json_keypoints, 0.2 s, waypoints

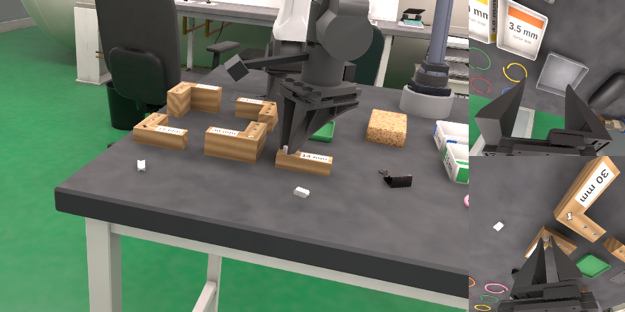R 371 -275 34, -4 1 -100, -78 -63 3, 16. L 395 294 109, 2 -1 -100, -5 100 -1, 75. Camera 1014 -281 287, -91 -10 -40, -14 99 8
{"right": {"points": [376.2, -275.8, 153.8, 385.1, -263.7, 33.3, 357.3, -286.4, 34.4]}, "left": {"points": [392.5, 295.9, 228.9, 392.2, 341.7, 108.2, 397.2, 246.9, 109.6]}}

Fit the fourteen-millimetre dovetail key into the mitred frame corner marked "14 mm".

{"right": {"points": [375.6, -276.2, 155.1, 385.4, -264.1, 34.8, 357.5, -286.7, 35.6]}, "left": {"points": [392.5, 295.8, 228.8, 392.2, 341.5, 108.2, 397.2, 246.7, 109.6]}}
